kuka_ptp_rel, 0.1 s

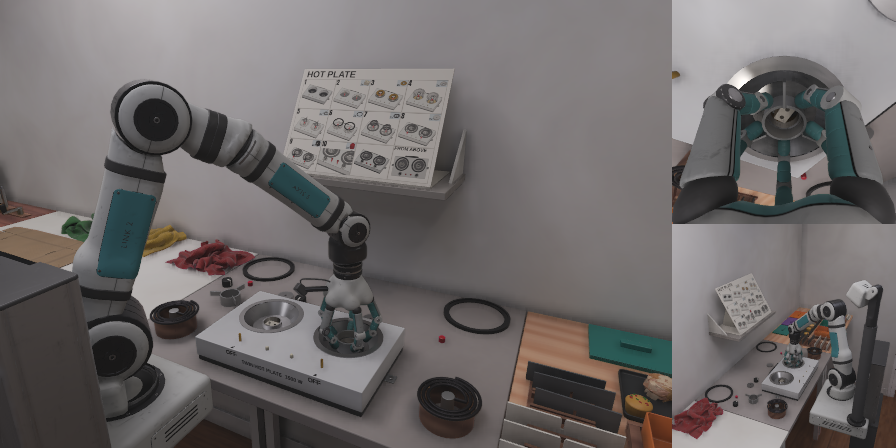R joints 34 10 119 0 50 -10, 437 -264 60, 0 0 -100, 92 -39 0, 56, tips 0 -34 146, 33 -11 146, 21 29 146, -22 31 146, -34 -11 146. Torso joints 594. Base. Camera -315 -622 609, 84 43 -33, 45 -89 -1

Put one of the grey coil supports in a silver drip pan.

PTP_REL {A1 -0.03, A2 -0.64, A3 -0.28, A4 0.01, A5 0.91, A6 0.02}
GRIP(77.8)
SET_thumb({thumb_x 0.0, thumb_y -3.2, thumb_z 0.0})
SET_index({index_x 3.3, index_y -1.1, index_z 0.0})
SET_middle({middle_x 2.3, middle_y 2.9, middle_z 0.0})
SET_ring({ring_x -1.8, ring_y 3.0, ring_z 0.0})
SET_little({little_x -3.3, little_y -0.9, little_z 0.0})
